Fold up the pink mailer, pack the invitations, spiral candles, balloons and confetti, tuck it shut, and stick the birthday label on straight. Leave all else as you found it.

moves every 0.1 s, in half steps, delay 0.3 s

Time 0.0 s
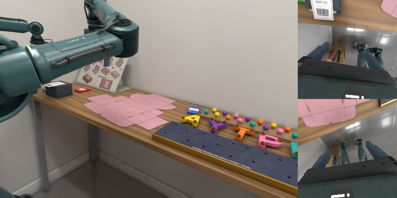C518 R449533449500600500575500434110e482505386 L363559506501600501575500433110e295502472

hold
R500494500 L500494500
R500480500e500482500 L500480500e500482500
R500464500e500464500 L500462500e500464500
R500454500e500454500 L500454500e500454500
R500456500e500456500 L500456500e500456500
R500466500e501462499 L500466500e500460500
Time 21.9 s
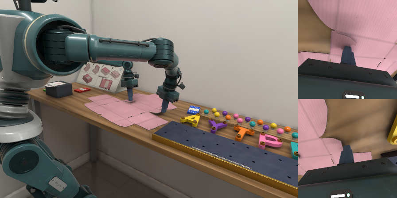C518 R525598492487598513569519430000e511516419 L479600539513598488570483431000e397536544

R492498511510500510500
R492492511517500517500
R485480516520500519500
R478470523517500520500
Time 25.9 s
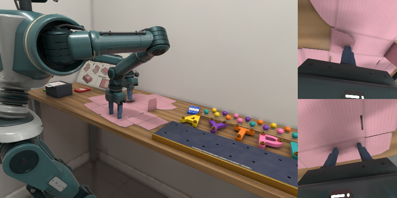C518 R464602479500600500570500429060e506507432 L477595537511599489570485430000e397534545

L395502479504500507500
L392510485504500507500
L392514490504500507500e424498527
L392518493504500507500e423496523
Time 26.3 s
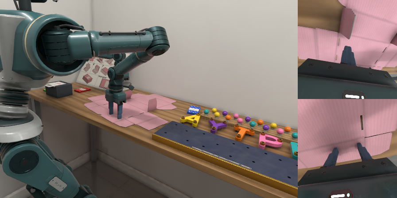C518 R464602479500600500570500429060e506507432 L461587531507600494570490429000e387529552

L391516495504500507500
L390518493504500507500
L395524493503500506500
L407532493
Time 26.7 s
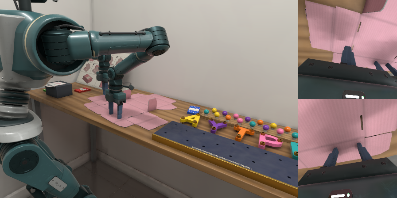C518 R464602479500600500570500429060e506507432 L439590529503600498571496429000e370529558

L439542497
L476546499
L494540500
L500526500
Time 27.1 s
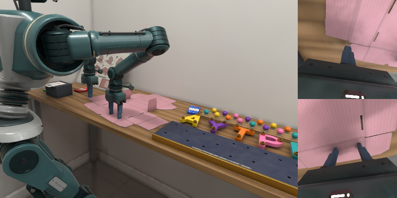C518 R464602479500600500570500429060e506507432 L418596527501600500571499429000e353530560

L501512501
hold
hold
L507502490
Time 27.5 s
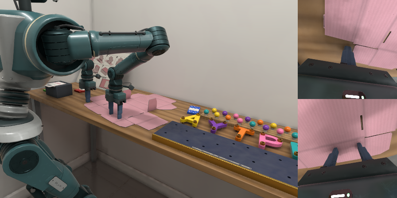C518 R464602479500600500570500429060e506507432 L417603527500600500571500429000e350533559

L511502483
L511502486
L506502494
L504496499
L506488497e506488503
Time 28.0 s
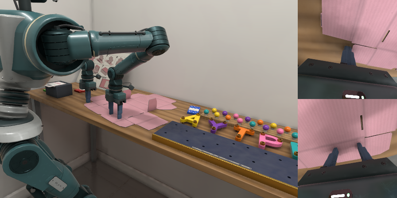C518 R464602479500600500570500429060e506507432 L418603525500600500571500429000e352534559

L507480496
L508474494
L511468491
L514466488
